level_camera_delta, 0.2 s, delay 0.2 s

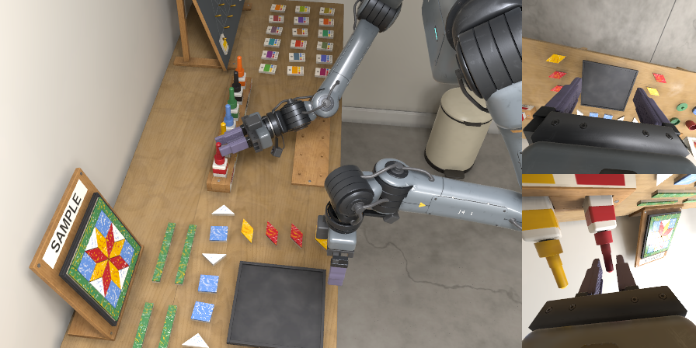R -97 986 992, -92 22 -32, 33 0 -95, 28. L 154 910 597, 0 100 0, -11 0 -99, 94. Base. Camera 1119, 0 74 67, 100 0 0

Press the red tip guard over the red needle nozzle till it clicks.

R532452524502505493500 L500500500 B500500500
